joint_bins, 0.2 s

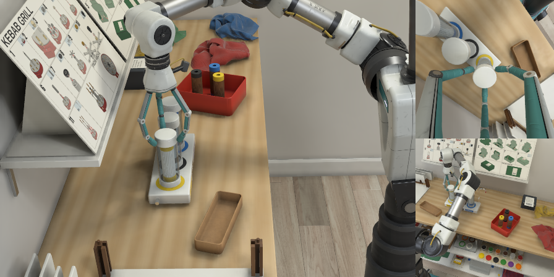R joints 129 13 -122 64 -51 85 115, 630 1 184, 0 0 -100, -27 96 0, 59, tips 0 -36 199, 31 18 200, -31 18 200. Torso joints 269. Base. Camera 401 1331 1042, 8 -84 -54, -100 -6 -5

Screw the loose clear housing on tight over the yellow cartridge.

122 131 140 127 117 133 52 87 128 128 128 128 128 128 128 128 128 128 128 128 128
